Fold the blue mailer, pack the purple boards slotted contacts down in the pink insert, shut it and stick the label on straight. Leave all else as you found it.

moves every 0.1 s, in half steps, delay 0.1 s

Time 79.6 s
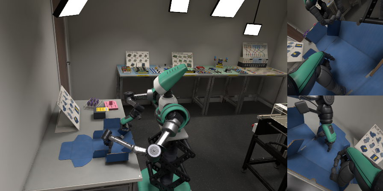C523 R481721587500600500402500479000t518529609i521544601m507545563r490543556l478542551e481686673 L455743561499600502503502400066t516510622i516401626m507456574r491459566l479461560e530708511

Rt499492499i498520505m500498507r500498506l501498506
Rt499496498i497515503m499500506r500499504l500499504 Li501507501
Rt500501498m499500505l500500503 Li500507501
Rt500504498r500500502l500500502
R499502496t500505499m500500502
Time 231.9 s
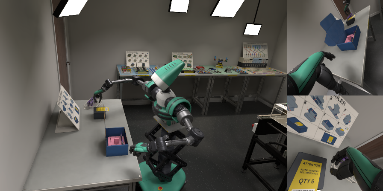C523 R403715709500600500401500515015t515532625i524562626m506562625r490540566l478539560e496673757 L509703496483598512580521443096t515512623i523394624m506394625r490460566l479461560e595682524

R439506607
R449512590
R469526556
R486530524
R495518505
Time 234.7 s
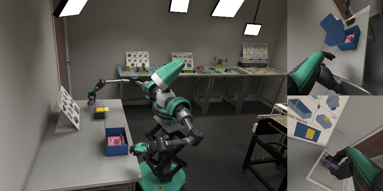C523 R385727731500600500401500517015t515532625i524561626m506562625r490540566l478539560e490676752 L508703496483598512580521443096t515512623i523394624m506394625r490460566l479461560e595682524

R501510502
hold
Rt500503500i499495500m500497500
Rt500505500i499493500m500495500
R500500500t500505500i500493499m500495500
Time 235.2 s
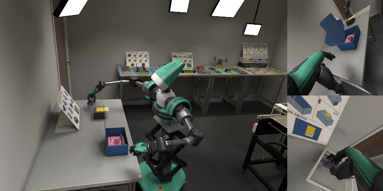C523 R385730731500600500402500518013t515532625i524561626m506561625r490540566l478539560e490676752 L509703496483598512580521443096t515512623i523394624m506394625r490460566l479461560e595682524

Rt500505500i500492499m500495500
Rt500505500m500495500
Rt500505500i500498500m500495500
Rt500502499i499498499m500499499
Rt500506497i499495498m500498498r500500499l501500499
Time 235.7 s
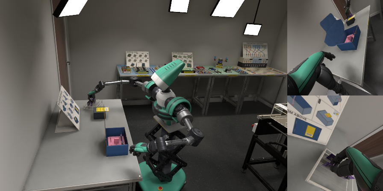C523 R385730731500600500402500518000t515539625i524553626m506553626r490540566l478539560e490676752 L508703496483598512580521443096t515512623i523394624m506394625r490460566l479461560e595682524

Rt501512495i498492497m500496497r500500497l501500497
Rt501514495i498491497m500494497
Rr500500497l501500497
Rr500500497l501501497
hold
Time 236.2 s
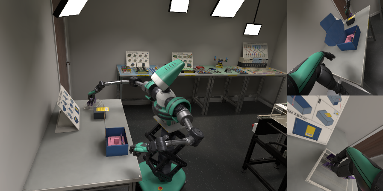C523 R385730731500600500402500518000t515540624i524552626m507553625r490540563l479539556e490676752 L508703496483598512580521443096t515512623i523394624m506394625r490460566l479461560e595682524

Rr500500497l500500498
Rr500500497l500500498
R502492499
R502478499r500501497l500501498
R500450500
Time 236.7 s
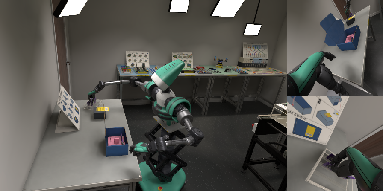C523 R385729731500600500402500518000t515540624i524552626m507553625r490540559l479540553e490676752 L508703496483598512580521443096t515512623i523394624m506394625r490460566l479461560e595682524

R500420500
R504400493
R515392479t502513495r499501499l500501499
R529408453
R549446421
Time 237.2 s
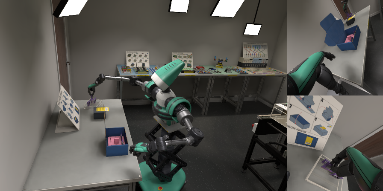C523 R386707728500600500402500518000t515540624i524551626m507553625r490541557l479541551e490673752 L508703496483598512580521443096t515512623i523394624m506394625r490460566l479461560e595682524

R564482396r500502499l500501500
R570500388
R571504386499496498500
R571504384500492500500e493494496
R571504384500488500500
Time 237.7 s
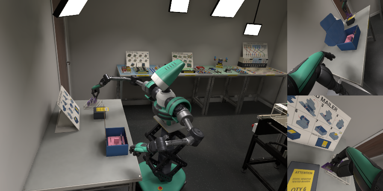C523 R402703702499600500401499517000t515540624i524551626m507553625r490543556l478542551e491673753 L509703496483598512580521443096t515512623i523394624m506394625r490460566l479461560e595682524

R571502384500486500500
R571504386500484500500
R571504386498484501500
R569502386498484501500
R569502386500484500500e459492455
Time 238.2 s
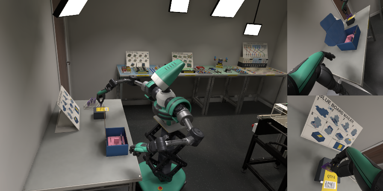C523 R420704673497600500400497504000t515540624i524551626m507553625r490543556l478542551e486672748 L508703496483598512580521443096t515512623i523394624m506394625r490460566l479461560e595682524

R571502386500484500500
R571502386498486501500
R572504388498486501500
R570502388501486502500e453492415
R567500387501484502500e457488406
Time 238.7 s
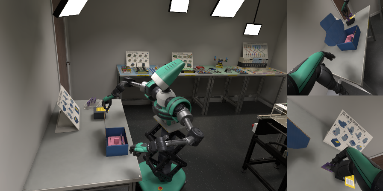C523 R438705644496600499400496491000t515540624i524551626m507553625r490543556l478542551e475671734 L509703496483598512580521443096t515512623i523394624m506394625r490460566l479461560e595682524

R564500384499484502500e461490401
R558500381498486501500e468494388
R549500380500488500500e475494382
R541498375498490501500e486492377
R539500374e496494375
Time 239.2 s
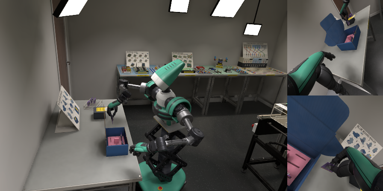C523 R452705614495600499402495480000t515540624i524551626m507553625r490543556l478542551e465669707 L509703496483598512580521443096t515512623i523394624m506394625r490460566l479461560e595682524

R537498372e507492372
R535500373500500500500e520494371
R535500373t503513495m499495498e532494371
R535500373e542494379
R533512382e549498390
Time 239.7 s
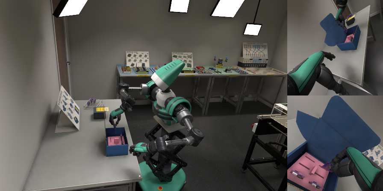C523 R462705581495600500403495478000t515540624i524551626m507553625r490543556l478542551e468667674 L508703496483598512580521443096t515512623i523394624m506394625r490460566l479461560e595682524

R528536402e548504409
R517554431e535514443
R506556467
R498542492
R497522503
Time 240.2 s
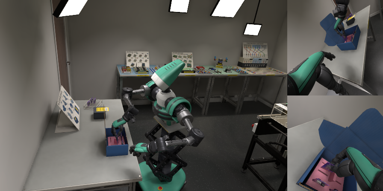C523 R467715563494600499403494478000t516540624i524551626m506553625r490543556l478542551e478669654 L509703496483598512580521443096t515512623i523394624m506394625r490460566l479461560e595682524

R499506502
hold
hold
hold
hold
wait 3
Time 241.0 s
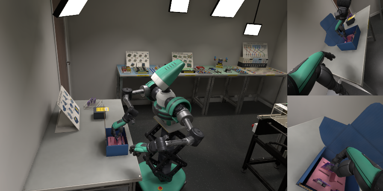C523 R467717563494600499403494478000t516540624i524551626m506553625r490543556l478542551e478670654 L509703496483598512580521443096t515512623i523394624m506394625r490460566l479461560e595682524

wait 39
R501502502500502500500
R503516510498512501500
R505530517497522503500
R506530515497518503500
R504520507
R501514502
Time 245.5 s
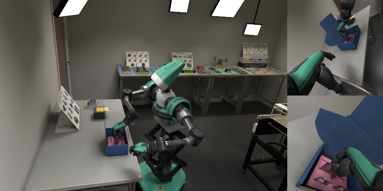C523 R467722565493600497401492489000t516540624i524551626m506553625r490543556l478542551e478673654 L508703496483598512580521443096t515512623i523394624m506394625r490460566l479461560e595682524

R500512500
R500512500
R500512500t503512496i497492496
R500514500
R500518500
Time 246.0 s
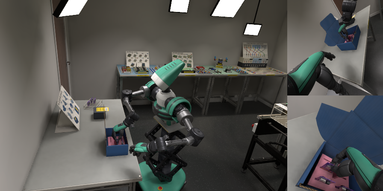C523 R467726565493600497401492489000t515540624i524551625m506553625r490543556l478542551e478675654 L509703496483598512580521443096t515512623i523394624m506394625r490460566l479461560e595682524

R500524500
R500526500
R500516500
R501508502
hold
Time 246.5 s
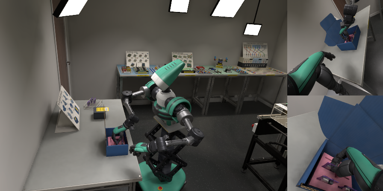C523 R467730565492600497401492489000t515540624i523551625m506553625r490543556l478542551e478677654 L509703496483598512580521443096t515512623i523394624m506394625r490460566l479461560e595682524

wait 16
Rt502512496
hold
hold
hold
Ri499493498
hold
hold
hold
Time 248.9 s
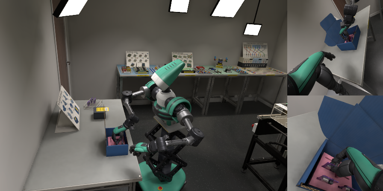C523 R467730565492600497401492489000t516540624i525551626m506553625r490543556l478542551e478677654 L509703496483598512580521443096t515512623i523394624m506394625r490460566l479461560e595682524

Rt501506498i499497499m500497499
Rt499500500i499500500m500499500
Rt500499500i500501500m500501500
Rt500499500i500502500m500502500
Rt500499500i500503500m500503500
Rt500497500i500503500m500504501
Rt500492500i500509500m500509501r500498504l500498503
Rt500491500i500507500m500510501l500499503
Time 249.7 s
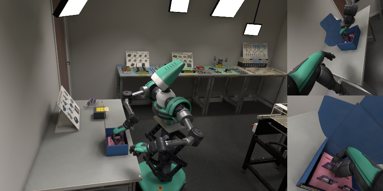C523 R467730565492600497401492489001t515538624i524554626m506554624r490543556l478542551e478677654 L509703496483598512580521443096t515512623i523394624m506394625r490460566l479461560e595682524

Rt500494500m500509501r500498507l501498505
Rt500500501m500504501r500500504
R500490500t500502500m500499500r500500504l500500503
R502476499m500497500r500500502l500500503
R500446506r500500502l500500502
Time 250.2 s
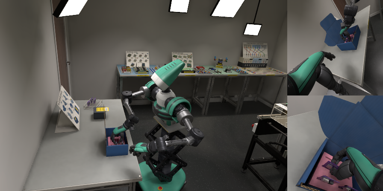C523 R467729565493600497401492489016t515532625i524561626m506563625r490541563l478540557e478677654 L508703496483598512580521443096t515512623i523394624m506394625r490460566l479461560e595682524

R497414519r500500502
R488412549l500500501
R482444588r500499501
R475478616e449492605
R472496629l501499501e454496616
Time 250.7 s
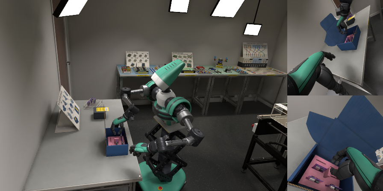C523 R466714574492600497401492489014t515532624i524561626m506561625r490541566l478540559e473671662 L509703496483598512580521443096t515512623i523394624m506394625r490460566l479461560e595682524

R472500629e464500621
R474502629e475504625
R474500627502502499500e486502628
R474502629e497502631
R470502628502504499500e510504630
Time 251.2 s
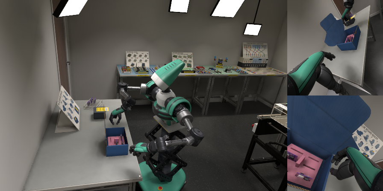C523 R459713607492600497401492489014t515532624i524561626m506561625r490540566l479539560e464671694 L508703496483598512580521443096t515512623i523394624m506394625r490460566l479461560e595682524

R465502625501506498500e522504629
R456502623501508498500e534502628
R451504620503508497500e544502619
R446502618503508497500
R444500616501508498500
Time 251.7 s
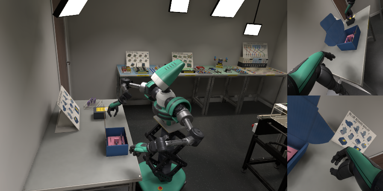C523 R448714641494600498400494495014t515532624i524561626m506561625r490540566l479539560e474672732 L509703496483598512580521443096t515512623i523394624m506394625r490460566l479461560e595682524

R442504617501510498500
R441502615501510498500
R441502615501508498500
R444502616501508498500
R444500616501510498500
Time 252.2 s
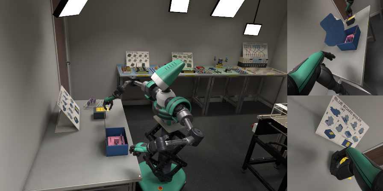C523 R435714667496600499400496502014t515532624i524561626m506561625r490540566l479539560e487673750 L508703496483598512580521443096t515512623i523394624m506394625r490460566l479461560e595682524

R443500614501510498500
R441502615499508498500
R441502615500508500500
R444502616502508499500
R443502614502510499500
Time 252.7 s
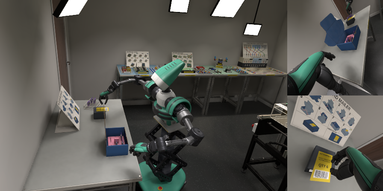C523 R420715697498600499400498509014t515532624i524561626m506561625r490540566l479539560e502673760 L509703496483598512580521443096t515512623i523394624m506394625r490460566l479461560e595682524

R443500614501510498500
R443500614499508498500
R443500614500508500500
R444502616
R445504612
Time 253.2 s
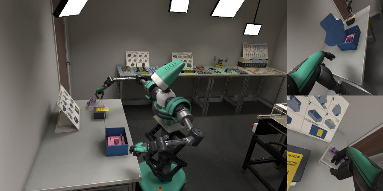C523 R406715726500600499401500516014t515532624i524561626m506561625r490540566l479539560e506672762 L508703496483598512580521443096t515512623i523394624m506394625r490460566l479461560e595682524

R447508605
R457516582
R475528548
R491528519
hold
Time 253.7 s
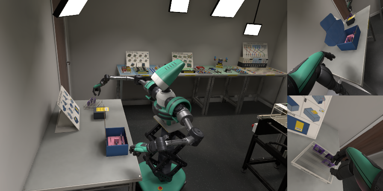C523 R394720750500600500402500517014t515532624i524561626m506561625r490540566l479539560e502673761 L508703496483598512580521443096t515512623i523394624m506394625r490460566l479461560e595682524

hold
R499500498
hold
hold
hold
